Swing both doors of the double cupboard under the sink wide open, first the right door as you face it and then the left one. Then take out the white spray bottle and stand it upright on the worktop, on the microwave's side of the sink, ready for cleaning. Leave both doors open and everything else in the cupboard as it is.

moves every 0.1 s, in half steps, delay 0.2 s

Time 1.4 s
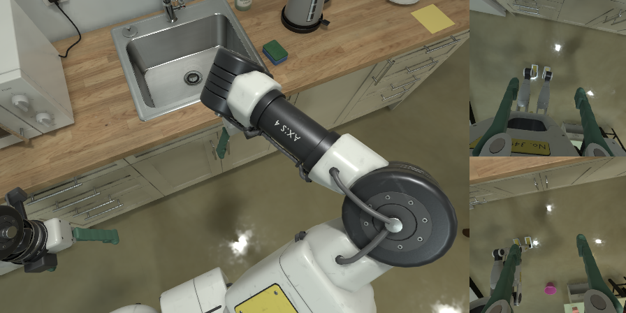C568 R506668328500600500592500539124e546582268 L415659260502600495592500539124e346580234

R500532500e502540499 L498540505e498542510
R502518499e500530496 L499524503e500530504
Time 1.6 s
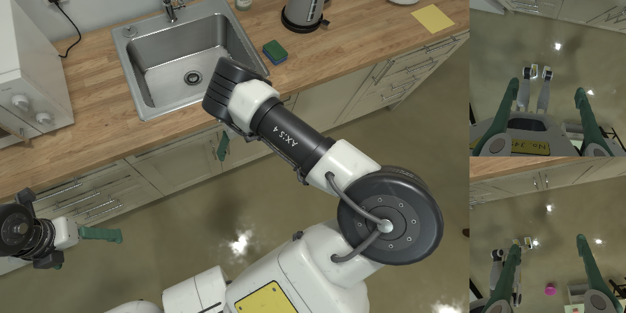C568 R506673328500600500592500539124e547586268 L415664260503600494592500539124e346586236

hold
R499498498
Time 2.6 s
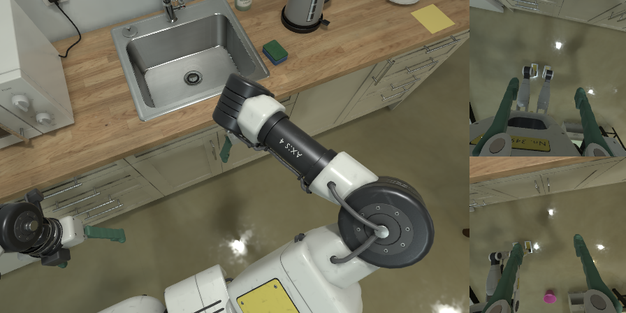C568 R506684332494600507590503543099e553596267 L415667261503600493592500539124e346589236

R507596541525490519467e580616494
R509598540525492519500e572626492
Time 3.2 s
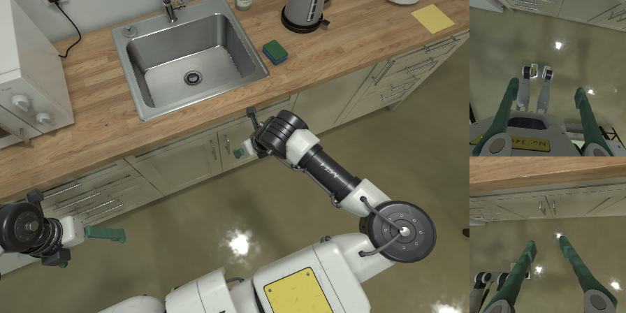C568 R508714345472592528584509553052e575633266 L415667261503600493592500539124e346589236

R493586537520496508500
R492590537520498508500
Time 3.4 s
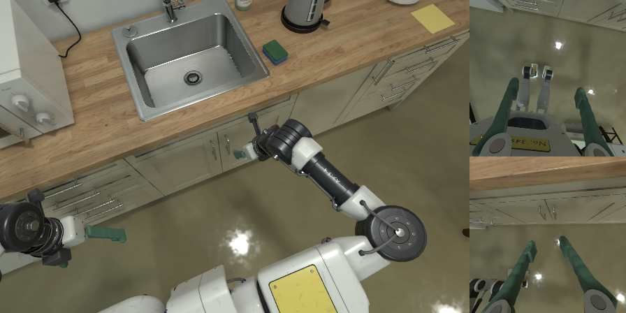C568 R508723348468589533583509555052e577641265 L415667261503600493592500539124e346589236

R493594539520498508500
R489596541520500508500
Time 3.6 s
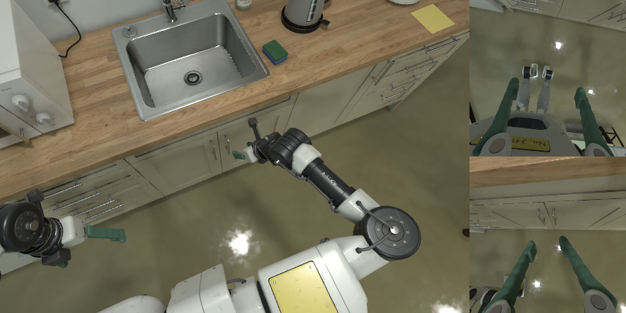C568 R506733352465585539582508556052e577645266 L415667261503600493592500539124e346589236

R487594542521500506500
R484594544520500504500
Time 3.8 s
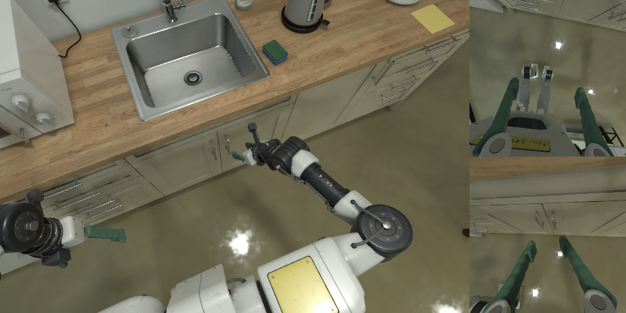C568 R505743357462581544582507557052e577652267 L415667261503600493592500539124e346589236

R483592542518500505500
R484580537514502502500
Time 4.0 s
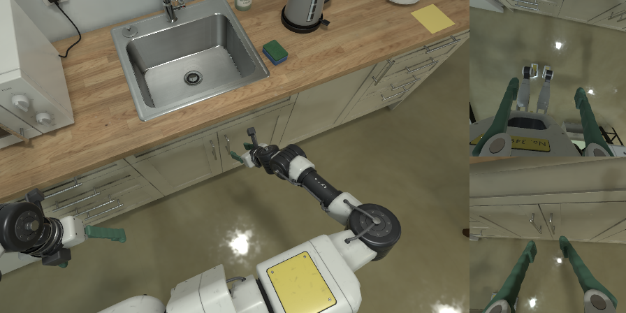C568 R503753361461578549581504558052e576662268 L415667261503600493592500539124e346589236

R488564530512502501500
R491544522509502500500
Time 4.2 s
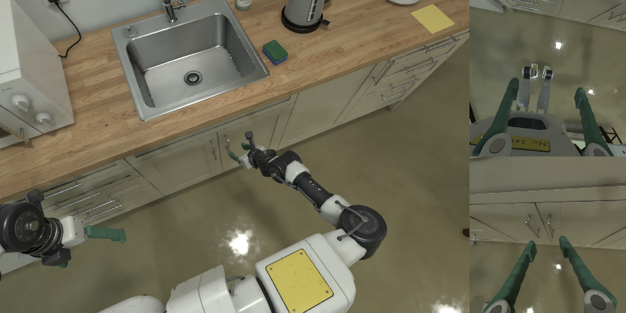C568 R501762365460575553581503558052e574672269 L415667261503600493592500539124e346589236

R493530512
R496518506504500500500
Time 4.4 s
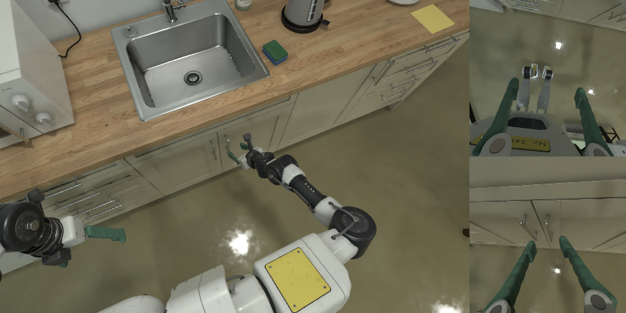C568 R500767368459573555581501558052e573678270 L415667261503600493592500539124e346589236

R499510503
R501504502
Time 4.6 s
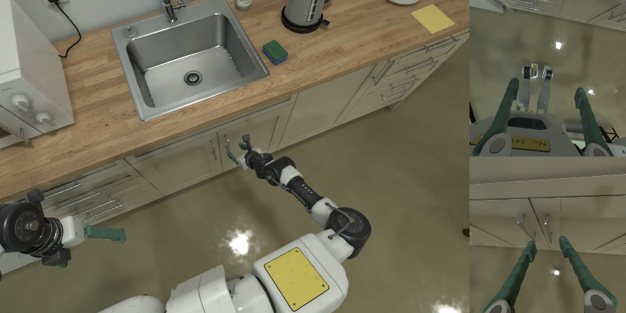C568 R500769369459572556581500558052e572680270 L415667261503600493592500539124e346589236

hold
hold
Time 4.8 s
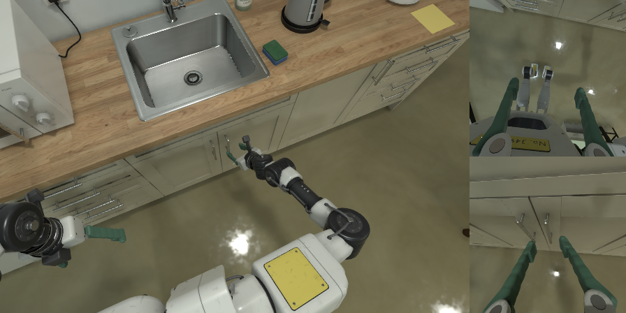C568 R500770369459572557581500558052e572681270 L415667261503600493592500539124e346589236

R495512509
R490524520500502500500
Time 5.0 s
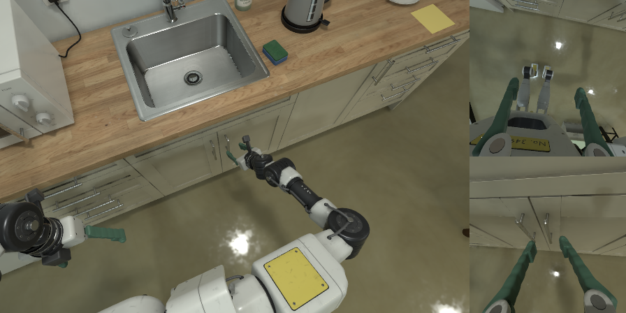C568 R500770369459572557581500558052e572681270 L415667261503600493592500539124e346589236

R482536531
R477542536500502500500
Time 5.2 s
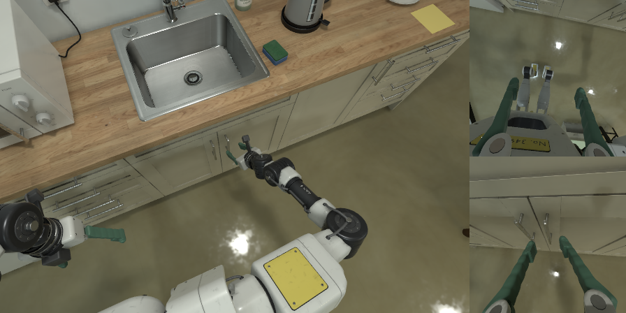C568 R498772371460572557582500558052e570685270 L415667261503600493592500539124e346589236

R474544537
R476542536
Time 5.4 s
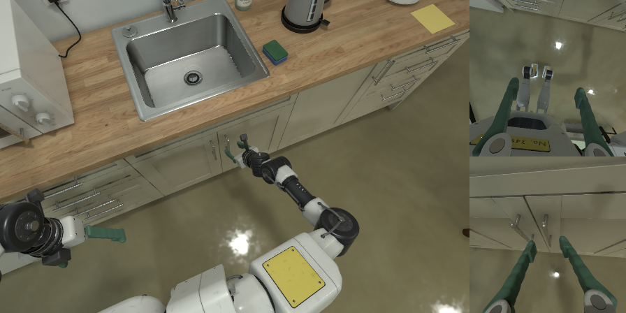C568 R496777375460572557582500557052e566691272 L415667261503600493592500539124e346589236

R479534530502500499500
R485524523
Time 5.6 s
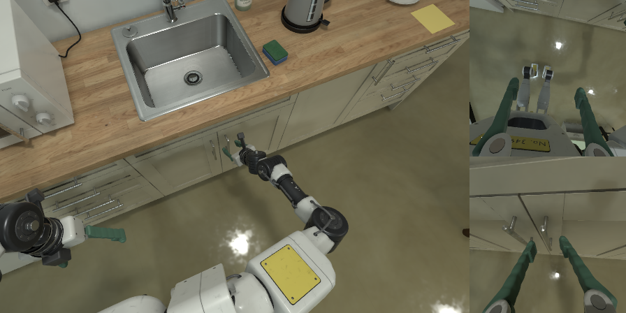C568 R493782379460572557582501557052e561697274 L415667261503600493592500539124e346589236

R493510512
R497502504
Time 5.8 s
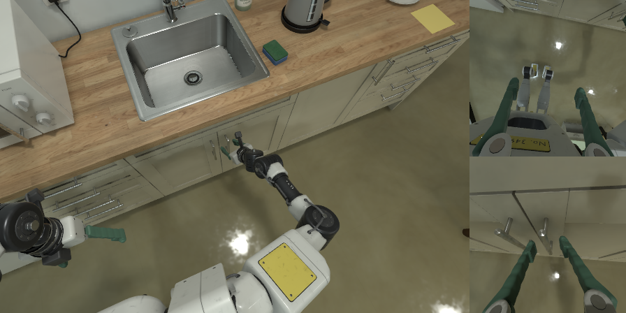C568 R491784381460571557582500558052e558700276 L415667261503600493592500539124e346589236

hold
R500500500501500502460
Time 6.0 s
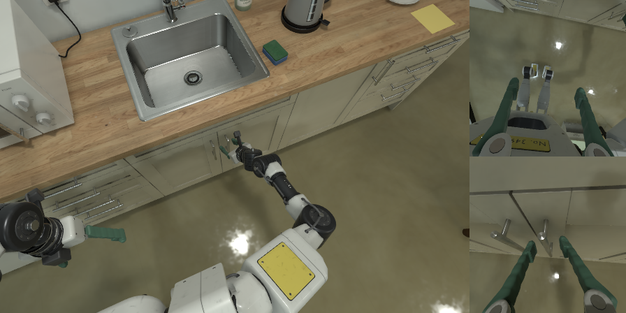C568 R491785382460571558582500557052e558701276 L415667261503600493592500539124e346589236

R500500500501500502460
R502500499500500500460
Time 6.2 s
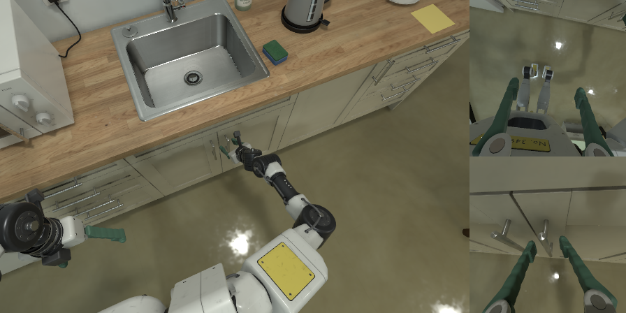C568 R491785382459571558582500557052e558701276 L415667261503600493592500539124e346589236

R500500500500500500460
R500500500500500500468
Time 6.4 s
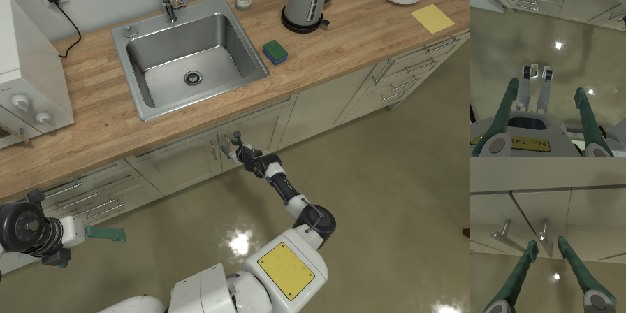C568 R491785382459571558582500557032e558701276 L415667261503600493592500539124e346589236

hold
hold
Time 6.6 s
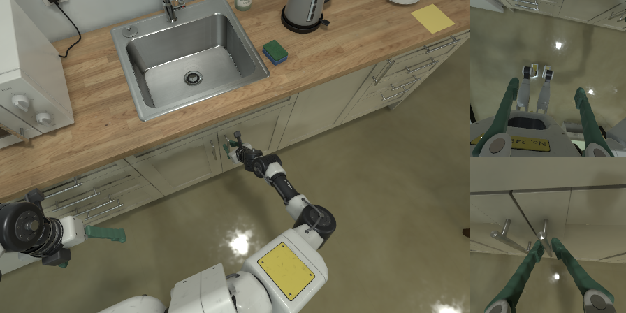C568 R491785382459571558582500557012e558701276 L415667261503600493592500539124e346589236

hold
hold
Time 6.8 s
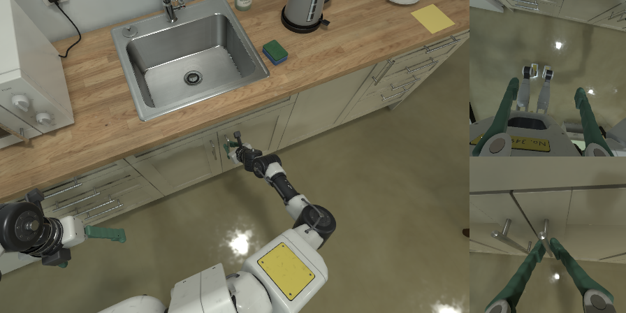C568 R491785382459571558582500557011e558701276 L415667261503600493592500539124e346589236

hold
R504500498
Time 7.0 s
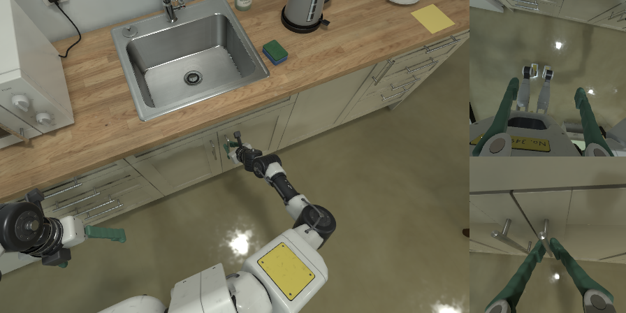C568 R491785382459571558582500558011e558701276 L415667261503600493592500539124e346589236

R513500485
R524500468500498500500
R539500448499496498500
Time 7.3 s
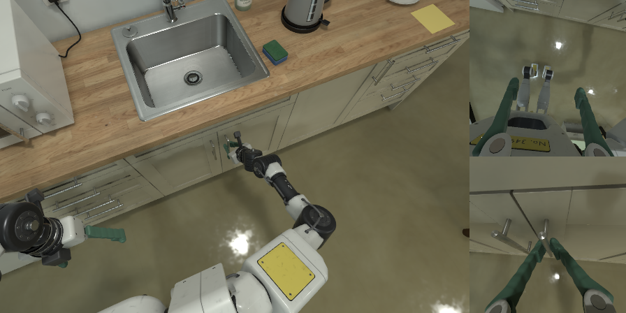C568 R491785381459571558582500558011e559700275 L415667261503600493592500539124e346589236

R554500429499494498500e554444465
R569500417499492498500e558426465
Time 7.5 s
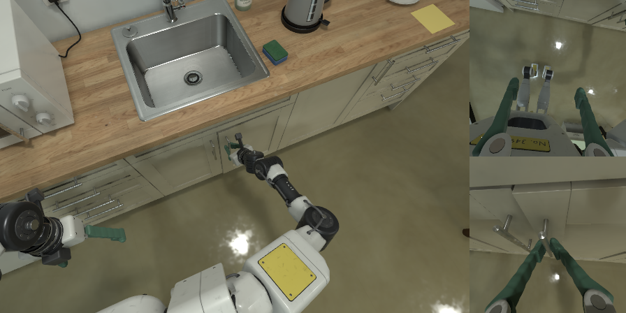C568 R493785378458570557581500559011e563697272 L415667261503600493592500539124e346589236

R578500417499492498500
R583500424496494497500
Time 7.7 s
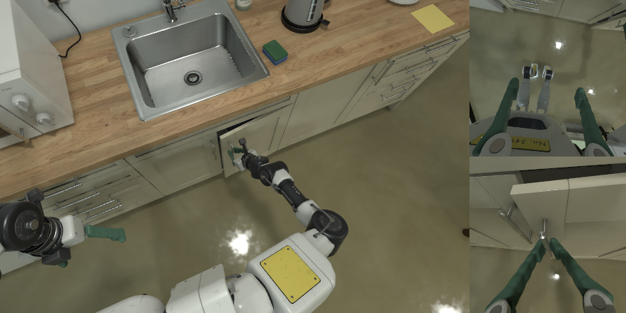C568 R499785369456570556579500562011e569690268 L415667261503600493592500539124e346590236

R588500430496494497500
R594500436499494498500
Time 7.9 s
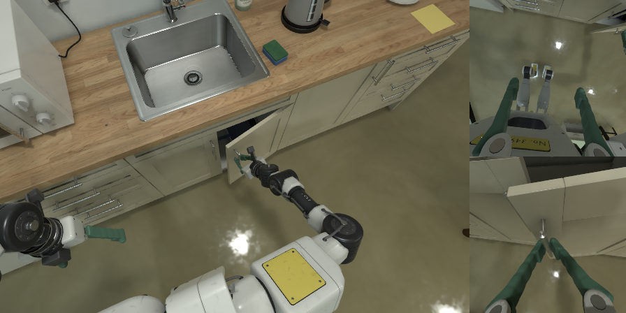C568 R508785360454570554577500564011e574681265 L415667261503600493592500539124e346590236

R596500442501496497500
R601500451498498496500
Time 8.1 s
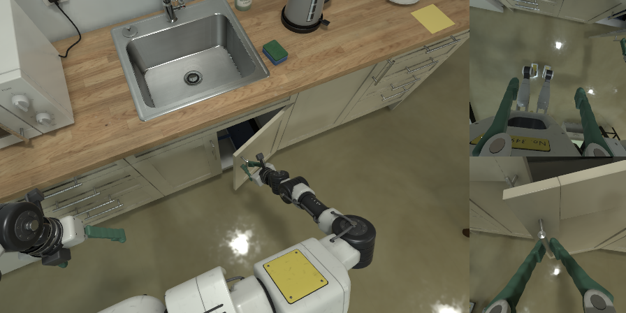C568 R517785352453571552575501567011e577672264 L415667261503600493592500539124e346590236

R604502458
R608502465
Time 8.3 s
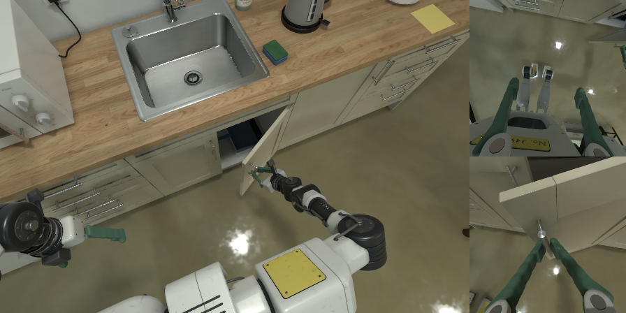C568 R528785346452571552573500568011e578665264 L415667261503600493592500539124e346590236

R609502473
R613502480
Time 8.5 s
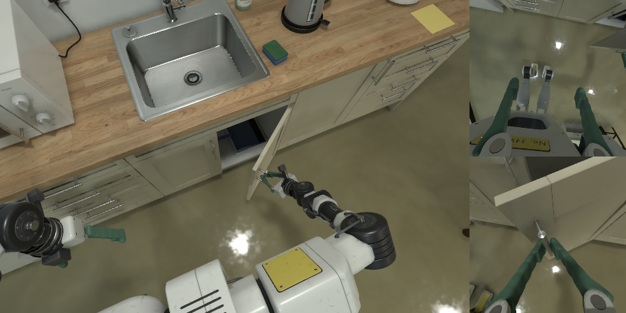C568 R539785341451571550573501569011e578661265 L415667261503600493592500539124e346589236

R615502488
R615502497501506497500
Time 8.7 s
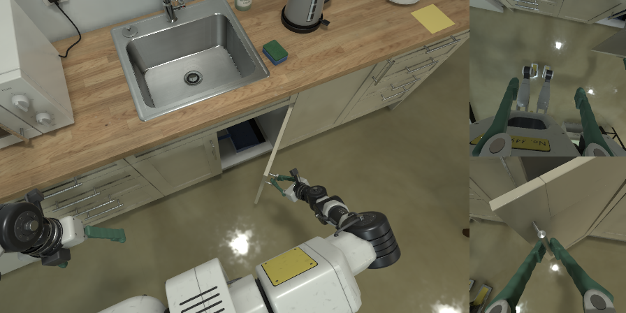C568 R550785337451571550573501569011e578661264 L415667261503600493592500539124e346590236

R614502505501510497500
R613502514499512498500
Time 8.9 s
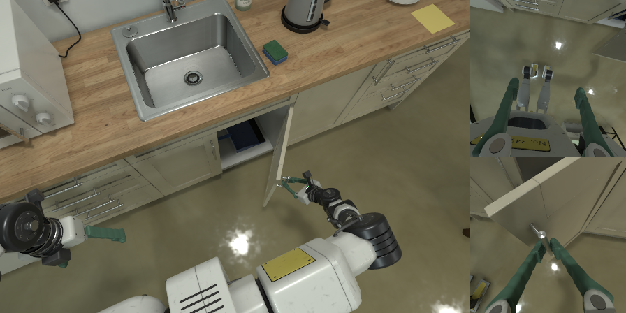C568 R563785336451571550573501569011e579663263 L415667261503600493592500539124e346590236

R613502521499514498500
R612502530501518497500
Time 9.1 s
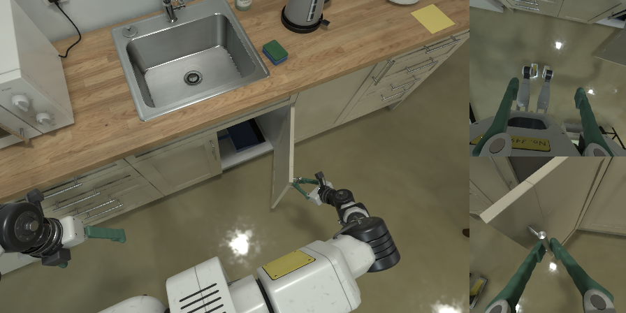C568 R575785336453572552575501567011e579668261 L415667261503600493592500539124e346589236

R611504535501520497500
R599504538501522497500
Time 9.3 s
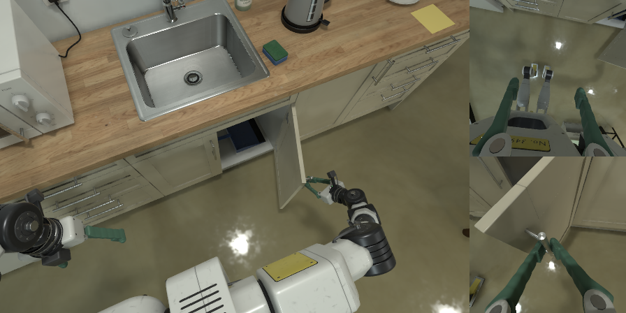C568 R587785338456572553577501563011e579675258 L415667261503600493592500539124e346589236

R583504537501524497500
R561502530502520499500
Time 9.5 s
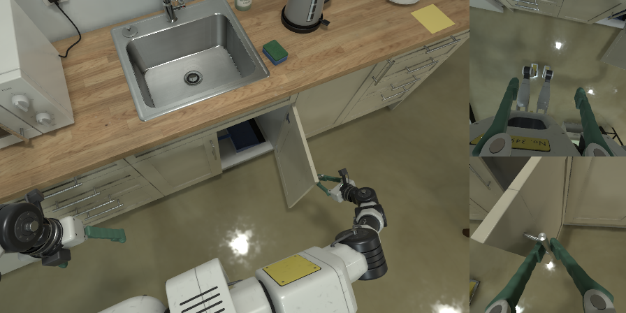C568 R599785341460572556581501558011e577683257 L415667260503600493592500539124e346589236

R542502522502516499513
R522502514
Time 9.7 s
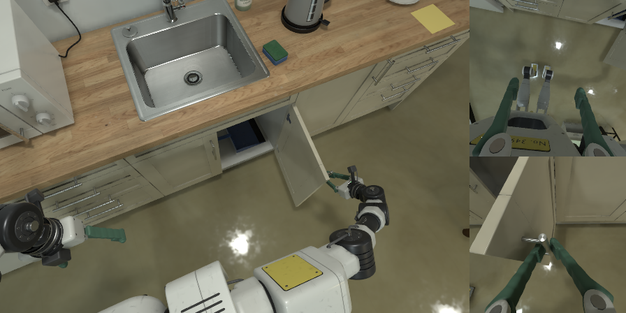C568 R607785345465573559586500552011e574688259 L415667261503600493592500539124e346589236

R509502505500506500500
hold
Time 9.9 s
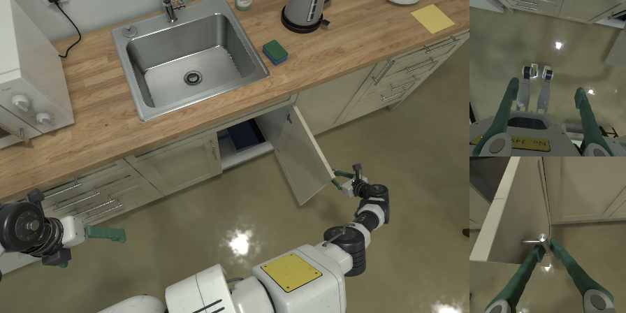C568 R610785347467572561588500548011e573690260 L415667261503600493592500539124e346589236

hold
hold
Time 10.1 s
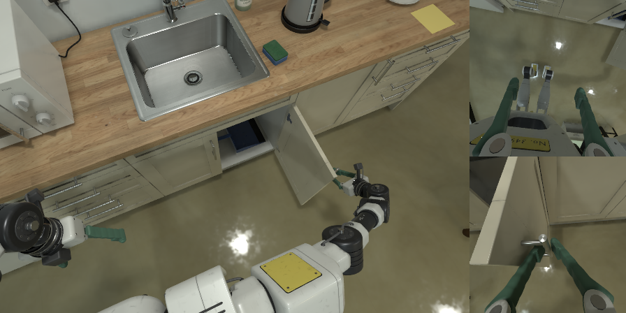C568 R611785347468572561588500547024e573691260 L415667261503600493592500539124e346589236

hold
hold
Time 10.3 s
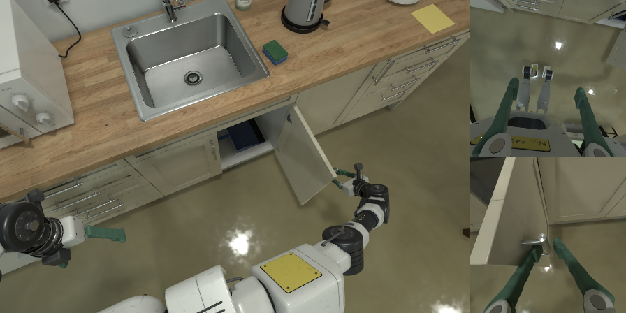C568 R611785347468572561589500546024e573690260 L415667261503600493592500539124e346589236

R509488487
R518476473
R520466463e521470474
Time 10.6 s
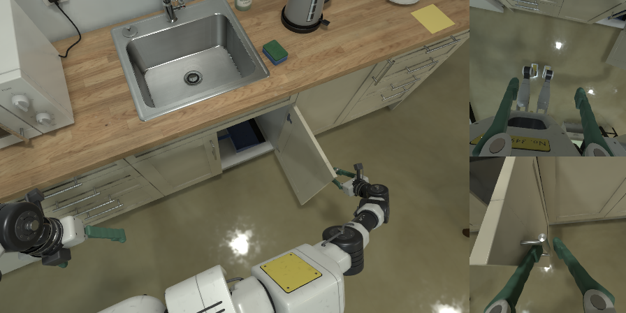C568 R611784346468572561589500546024e574689259 L415667261503600493592500539124e346589236

R514462460502498499500e520472472
R512458456504496500500e519474471
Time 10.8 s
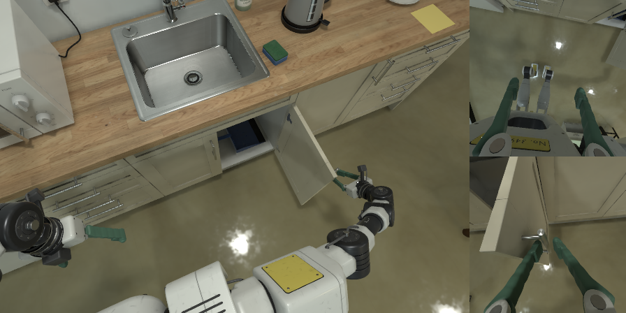C568 R614781342468572561589500546024e576686256 L415667261503600493592500539124e346589236

R509460445510494502500
R501464435515490504500
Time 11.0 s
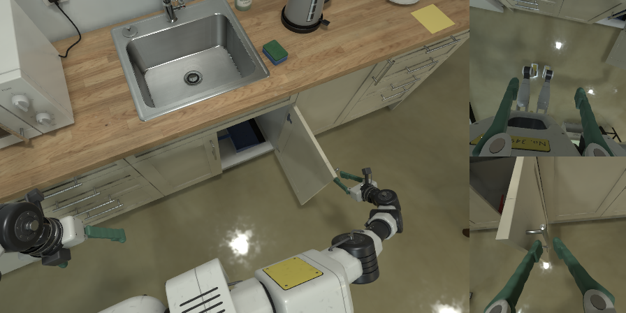C568 R615776338468572562588498547024e579682253 L415667261503600493592500539124e346589236

R476476427518488509500
R444488432520488513500
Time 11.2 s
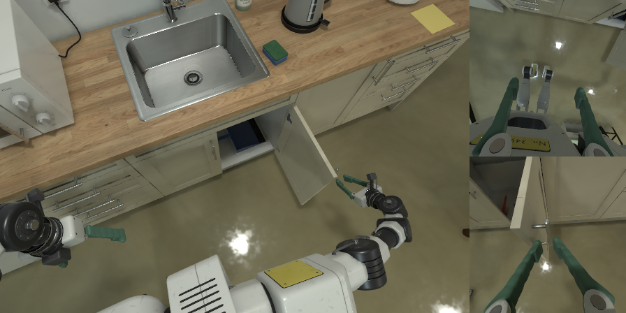C568 R616772331466569564587497550024e580682249 L415667261503600493592500539124e346589236

R415496448520488517500
R396502470520488519500
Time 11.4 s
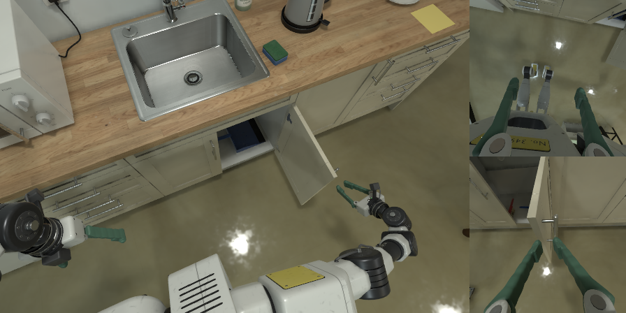C568 R610771323460563567585497553024e581682244 L415667261503600493592500539124e346589236

R388510499520490519500
R389518523518494518528
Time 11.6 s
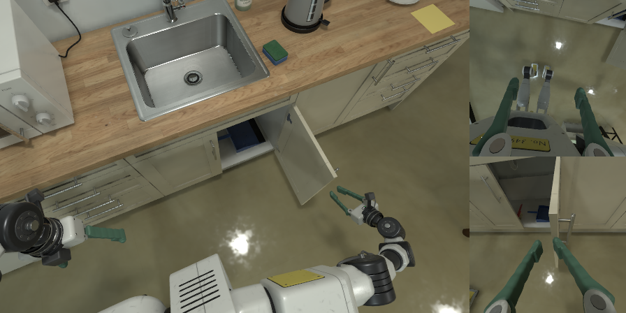C568 R600771320454555569583498556024e582680242 L415667261503600493592500539124e346589236

R394520538514496515500
R398520541512498512500
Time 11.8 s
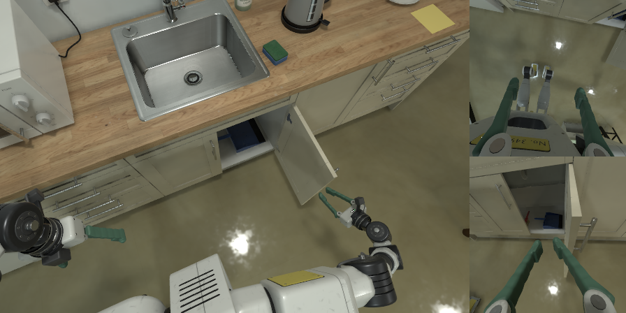C568 R588773322449547572582500558024e582681242 L415667261503600493592500539124e346589236

R398518541512500510500
R397514539512500510500
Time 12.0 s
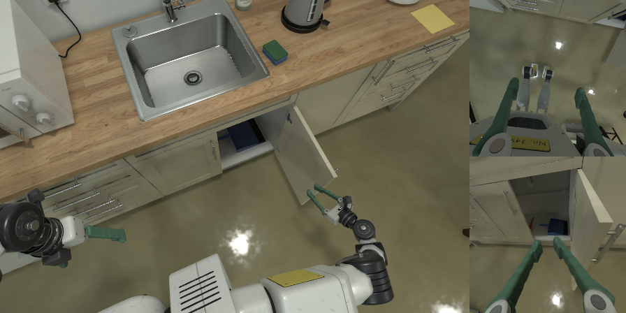C568 R577775326446541574581501558036e581682243 L415667261503600493592500539124e346589236

R397512539511500508500e491514518
R397512539508502507500e490514520
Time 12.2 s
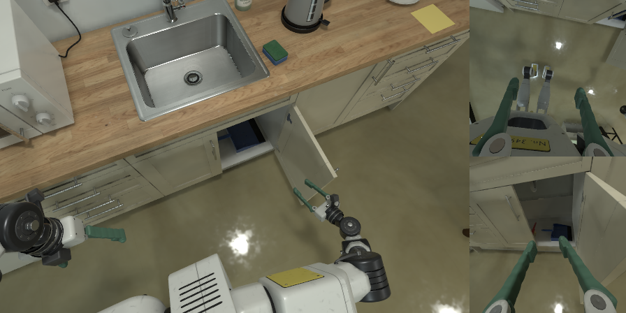C568 R565776331445535576581501558052e581684245 L415667261503600493592500539124e346589236

R398508541507504505500
R398506537506504504500
